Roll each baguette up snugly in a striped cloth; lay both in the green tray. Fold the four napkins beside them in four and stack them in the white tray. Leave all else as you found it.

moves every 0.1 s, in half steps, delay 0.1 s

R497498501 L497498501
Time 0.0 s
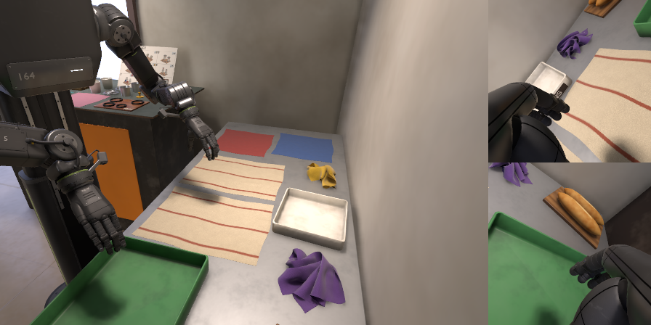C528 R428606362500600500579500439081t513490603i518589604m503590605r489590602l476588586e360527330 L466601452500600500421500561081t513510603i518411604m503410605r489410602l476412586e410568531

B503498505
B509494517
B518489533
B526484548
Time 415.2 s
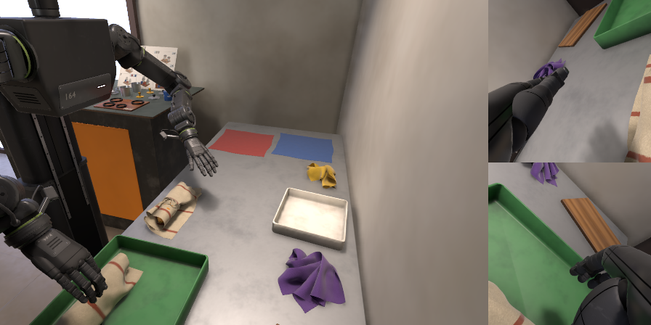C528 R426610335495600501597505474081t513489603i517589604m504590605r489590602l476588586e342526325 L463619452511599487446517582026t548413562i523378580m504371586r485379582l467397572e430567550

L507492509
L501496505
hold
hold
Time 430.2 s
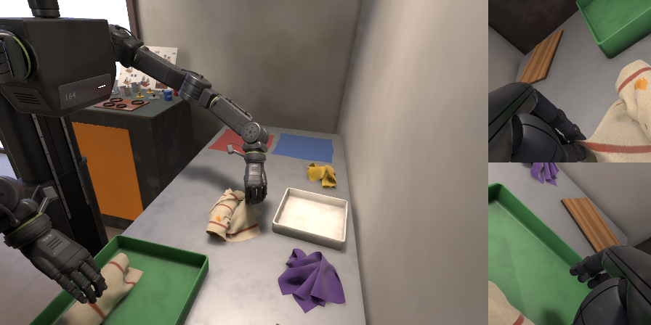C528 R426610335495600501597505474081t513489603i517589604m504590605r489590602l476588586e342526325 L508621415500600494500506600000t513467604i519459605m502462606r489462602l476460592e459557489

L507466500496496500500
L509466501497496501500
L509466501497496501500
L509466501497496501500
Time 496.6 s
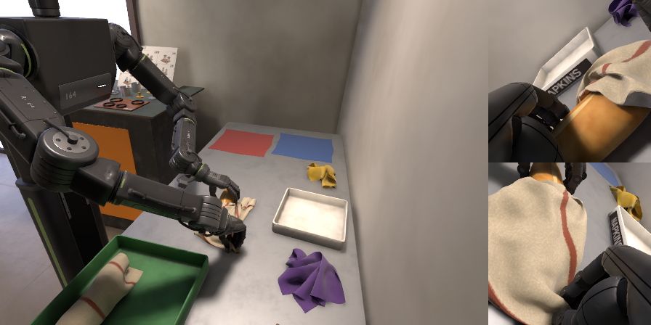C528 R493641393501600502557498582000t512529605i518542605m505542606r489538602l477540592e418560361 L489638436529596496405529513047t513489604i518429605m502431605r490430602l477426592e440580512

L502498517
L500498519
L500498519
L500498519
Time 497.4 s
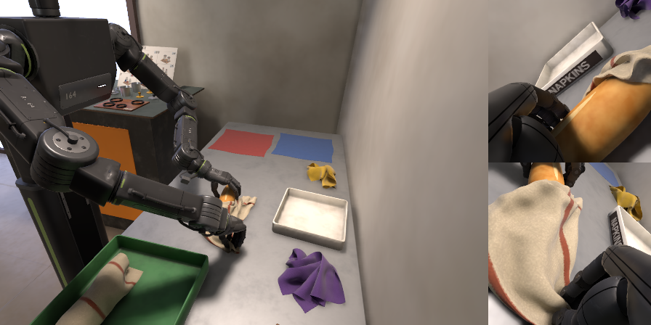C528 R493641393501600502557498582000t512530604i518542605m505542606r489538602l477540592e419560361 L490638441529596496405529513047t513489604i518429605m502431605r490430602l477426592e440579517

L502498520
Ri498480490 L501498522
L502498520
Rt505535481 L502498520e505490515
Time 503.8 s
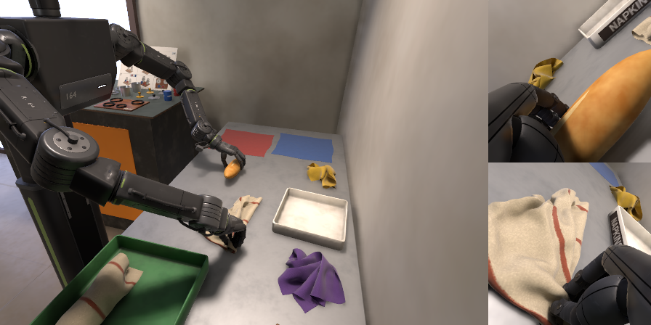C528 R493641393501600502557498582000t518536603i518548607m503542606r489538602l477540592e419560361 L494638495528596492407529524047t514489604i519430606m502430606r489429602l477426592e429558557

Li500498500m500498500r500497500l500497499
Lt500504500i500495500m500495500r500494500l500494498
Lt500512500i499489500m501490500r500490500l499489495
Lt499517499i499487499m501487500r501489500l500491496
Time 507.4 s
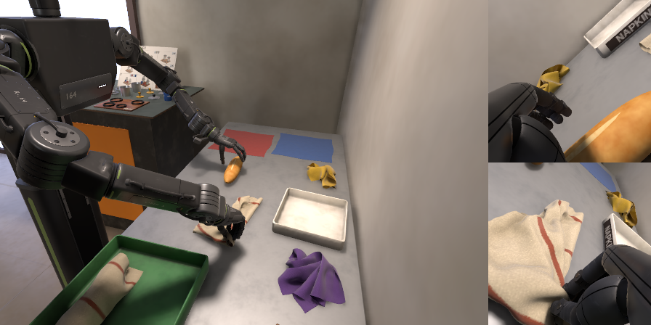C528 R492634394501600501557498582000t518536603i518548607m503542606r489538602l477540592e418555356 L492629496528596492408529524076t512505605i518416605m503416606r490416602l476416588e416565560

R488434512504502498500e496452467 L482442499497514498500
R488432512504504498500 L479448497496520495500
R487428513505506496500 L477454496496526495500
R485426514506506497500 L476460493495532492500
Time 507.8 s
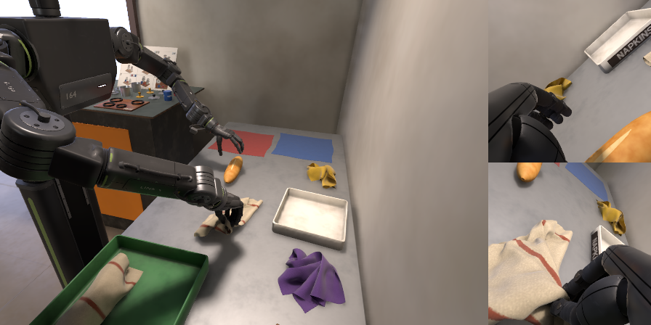C528 R491623396503600502559496581000t518536603i518548607m503542606r489538602l477540592e417547350 L489620495529595489411531532076t512505605i518416605m503416606r490416602l476416588e416557565

R483424513508506495500 L477462491493536491500
R483424513508506495500 L477464491493540491500
R484422516508508495500e489448475 L477464491492540493500
R484424516508508495500e490446478 L477464491492540493500
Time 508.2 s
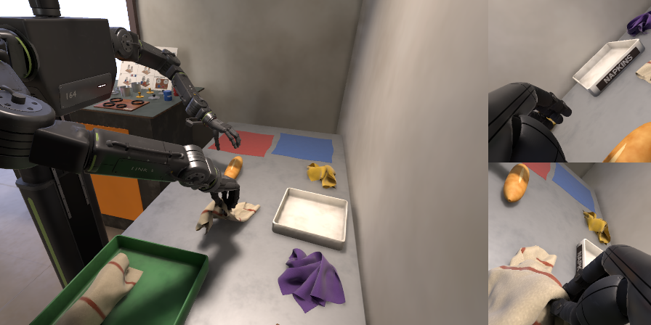C528 R488610399506600506562492578000t518536603i518548607m503542606r489538602l477540592e414539344 L486613494530593480420537548076t512505605i518416605m503416606r490416602l476416588e415549569

R484424516508508495500e489446480 L476466493492540493500
R484424516508508495500e489450484 L475466492493540491500
R485422514508508495500e487450483 L475466492493540491500
R485422514508508495500e486450485 L475466492493540491500
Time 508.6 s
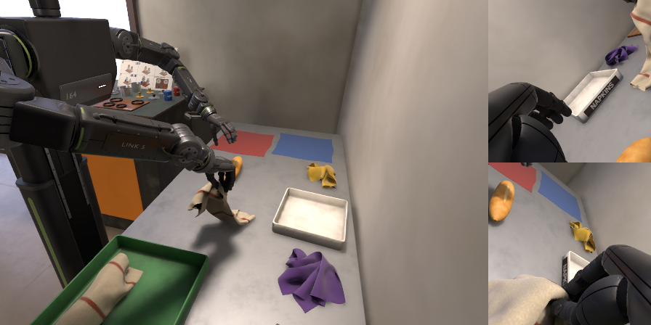C528 R486598401510599509565487575000t518536603i518548607m503542606r489538602l477540592e412529340 L482607492529591469435542564076t512505605i518416605m503416606r490416602l476416588e414542571

R482424515508506495500e483456485 L476470493492540493500
R484420516508506495500e482452487 L479468492492538493500
R484422516509506493500 L481474493494532494500
R485420514509508493500 L484476495494526494500
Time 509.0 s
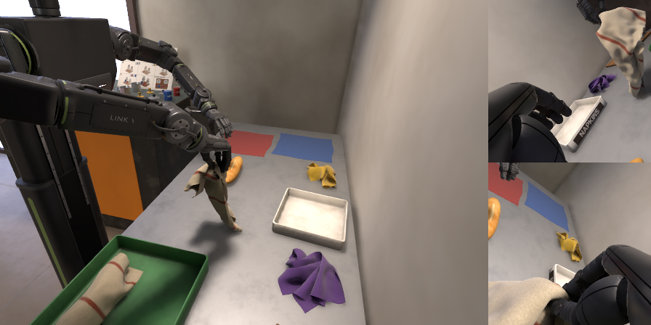C528 R484585404513598513568482571000t518536603i518548607m503542606r489538602l477540592e410520338 L479602490524588459453547574076t512505605i518416605m503416606r490416602l476416588e412540572

R483416513509506493500 L488482497496520495500
R483414513507506492500 L490488497498514496500
R483412513508504491500 L492492498
R483410513510504492500e476464490
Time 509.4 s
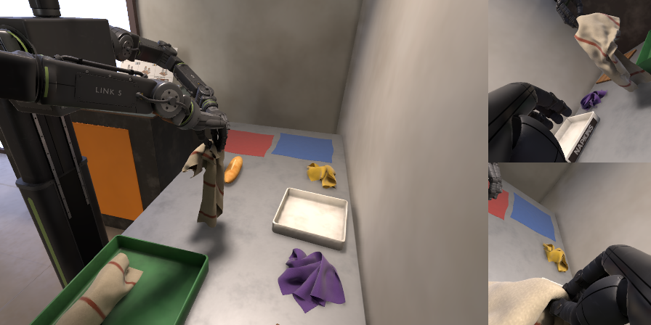C528 R482571406518597517570476568000t518536603i518548607m503542606r489538602l477540592e406514336 L477600489522587455463550578076t512505605i518416605m503416606r490416602l476416588e411540572

R483410513511504490500
R483408513511506490500
R483408513509506489500
R483410513508506491500
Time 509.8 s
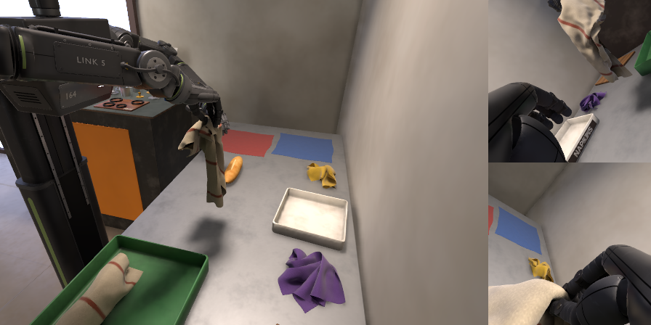C528 R480555409524595521570468564000t518536603i518548607m503542606r489538602l477540592e401508334 L477599489522587455463550578076t512505605i518416605m503416606r490416602l476416588e411540572

R484412511508504491500
R485420510510504492500e480474498
R487430511509502493500
R488444509506502494500
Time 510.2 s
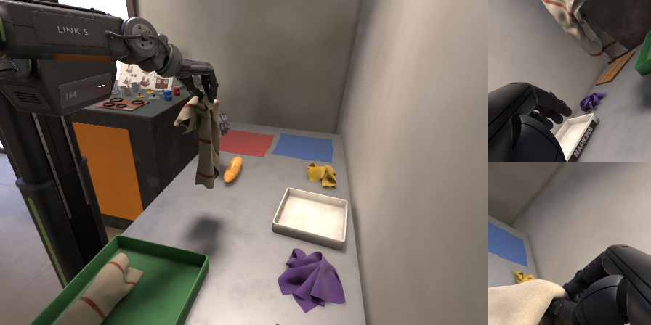C528 R478541411530592525570461560000t518536603i518548607m503542606r489538602l477540592e397504333 L477599489522587455463550578076t512505605i518416605m503416606r490416602l476416588e412540572

R491458507505502496500
R494472503
R495484501
R496492500501500498500
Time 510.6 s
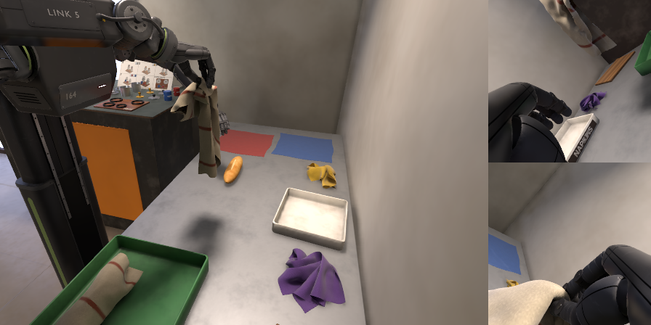C528 R477534412532591527569458559000t518536603i518548607m503542606r489538602l477540592e395501333 L477599489522587455463550578076t512505605i518416605m503416606r490416602l476416588e412540572

hold
hold
hold
hold
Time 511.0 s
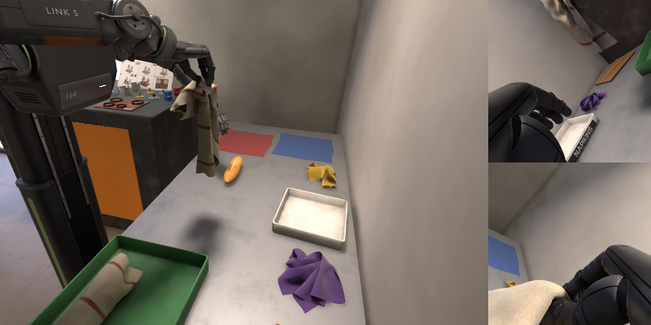C528 R477534412532591527569458559000t518536603i518548607m503542606r489538602l477540592e395501333 L477599489522587455463550578076t512505605i518416605m503416606r490416602l476416588e412540572

hold
R497500498
R495500497 L496498502
hold
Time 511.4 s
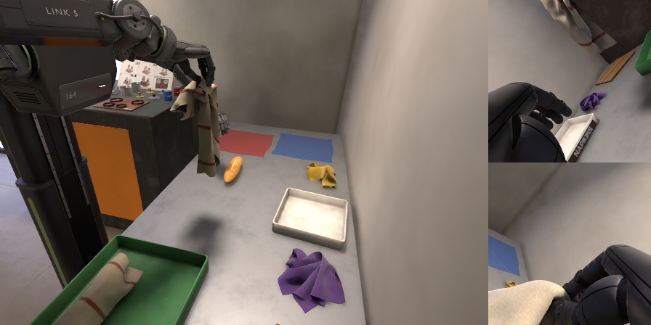C528 R477534412532591527569458559000t518536603i518548607m503542606r489538602l477540592e395501332 L477599489522587455463550578076t512505605i518416605m503416606r490416602l476416588e412540572

hold
L496500500
hold
hold
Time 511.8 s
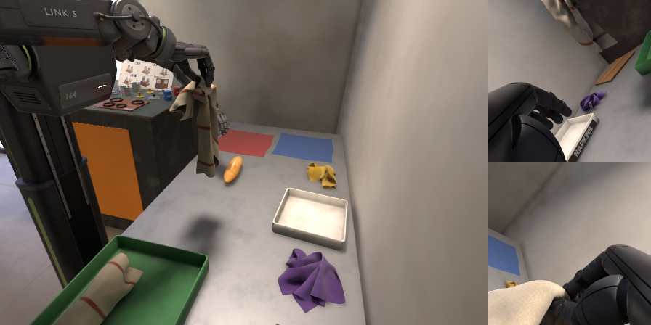C528 R477534412532591527569458559000t518536603i518548607m503542606r489538602l477540592e395501332 L477599490522587455463550578076t512505605i518416605m503416606r490416602l476416588e411540572

hold
hold
hold
hold
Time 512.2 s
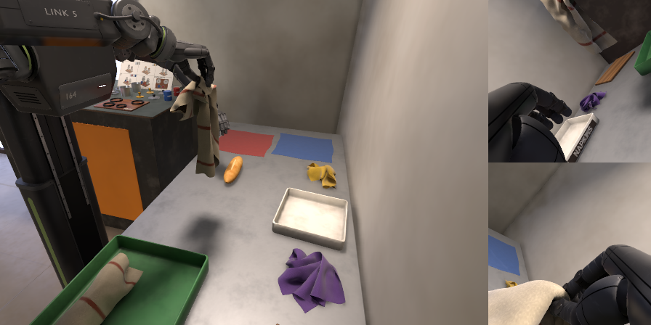C528 R477534412532591527569458559000t518536603i518548607m503542606r489538602l477540592e395501332 L477600490522587455463550578076t512505605i518416605m503416606r490416602l476416588e411540572

hold
hold
L498494499498502499500
L499488497496502500500
L502480497492506498500
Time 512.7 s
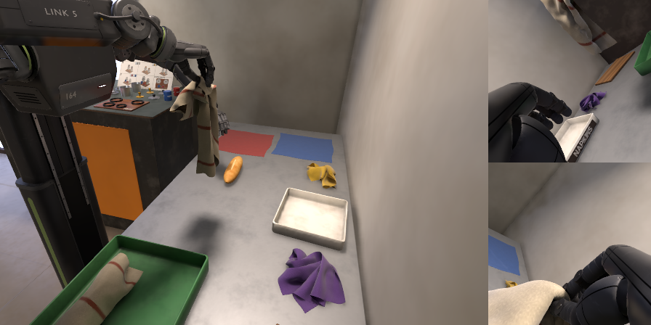C528 R477534412532591527569458559000t518536603i518548607m503542606r489538602l477540592e395501332 L477599490521586455464550578076t512505605i518416605m503416606r490416602l476416588e411540572

L503472495486508496500e490522497
L504462493481510493500e486528496
L507454492476512493500e487532495
L508446491473516491500e492538490
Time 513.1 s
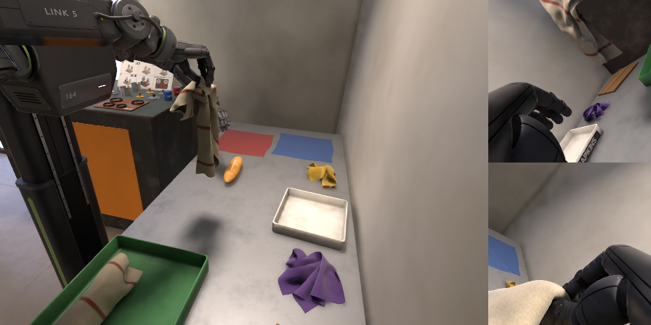C528 R477534412532591527569458559000t518536603i518548607m503542606r489538602l477540592e395501332 L477595488521583448468556576076t512505605i518416605m503416606r490416602l476416588e410542572

L511442490471518490500e496542486
L512440488471518490500e500544484
L512440488468518491500e507544481
L510442487470518492500e512544479
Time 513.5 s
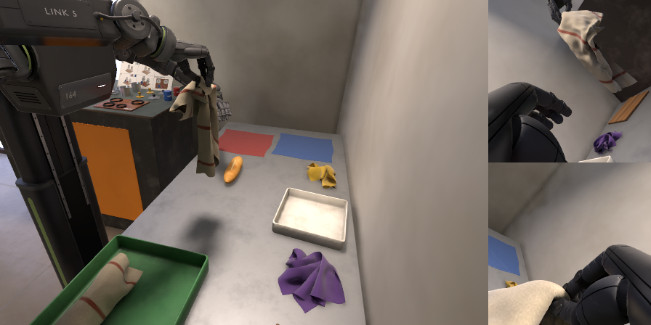C528 R477534412532591527569458559000t518536603i518548607m503542606r489538602l477540592e395501332 L479586487519572434478569569076t512505605i518416605m503416606r490416602l476416588e409549570

L510444487472516493500
L509452489476514493500
L508460491481510493500
L504472493484508495500
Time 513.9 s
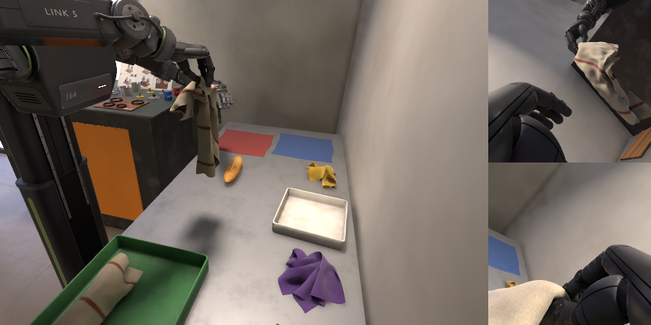C528 R477534412532591527569458559000t518536603i518548607m503542606r489538602l477540592e395501332 L482576484515560421487580558076t512505605i518416605m503416606r490416602l476416588e411555567

L503480495489506496500
L499488497
hold
hold
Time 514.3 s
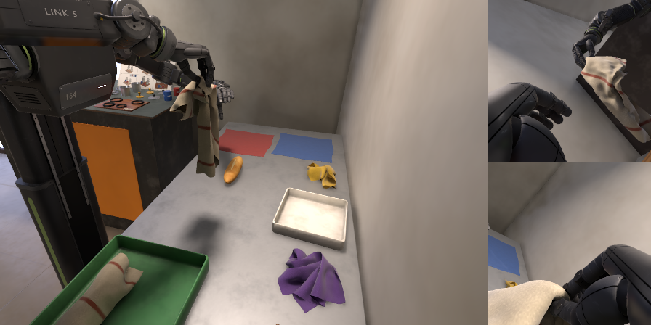C528 R477534412532591527569458559000t518536603i518548607m503542606r489538602l477540592e395501332 L483572483513553416492585553076t512505605i518416605m503416606r490416602l476416588e412558565

hold
hold
Le512476507
L497498498e521454515
Le529438517
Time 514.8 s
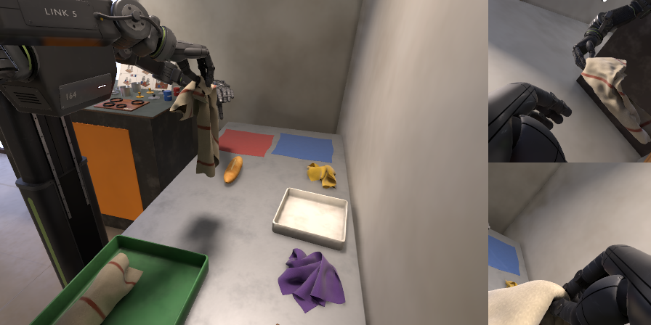C528 R477534412532591527569458559000t518536603i518548607m503542606r489538602l477540592e395501332 L482572483513553416492585552076t512505605i518416605m503416606r490416602l476416588e413557566

Le528436516
Le528440512
Le525446508
Le523454504
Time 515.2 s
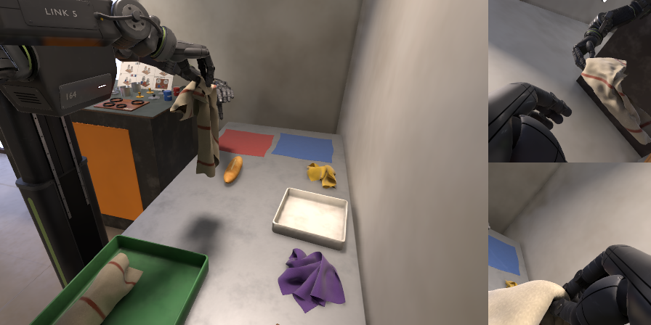C528 R477534412532591527569458559000t518536603i518548607m503542606r489538602l477540592e395501332 L482572483513553416492585552076t512505605i518416605m503416606r490416602l476416588e417547568

Le522460502
Lt500498500i500502500r500501500l500499500e518464501
L497500498501500498500t500493500i500507500m500506500r500506500l500504502
L492500493503500495500t500488500i500512500m500511500r500511500l501509504
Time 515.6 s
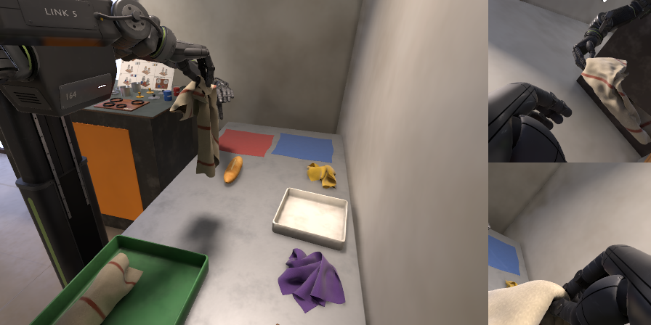C528 R477534412532591527569458559000t518536603i518548607m503542606r489538602l477540592e395501332 L482572483514553416492585552074t512504605i518418605m503416606r490417602l476416588e421539569

L487504483506500490500t500489500i500511500m500511500r500511500l501511503
L481504473510498483500t500489500i500511500m500511500r500511500l500511502
L475506460514498476500t500498500i500501500m500501500r500506500l500506500
L470508452517498471500t501487498i500506499m500503499r500506500l500505500
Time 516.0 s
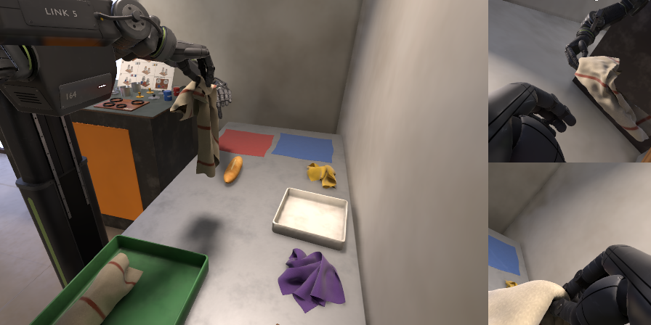C528 R477534412532591527569458559000t518536603i518548607m503542606r489538602l477540592e395501332 L481573480518555418497583556046t512490605i518432606m504430606r490431602l477430592e421538569

L466510443520498466500t500498500i500503500m500504500r500503500l500502500
L464512439522498462500t500498500m500505500l500502500
L463512436523498460500t500499500i500502500m500501500
L460514437523498460500t501485497i500508499m500503499
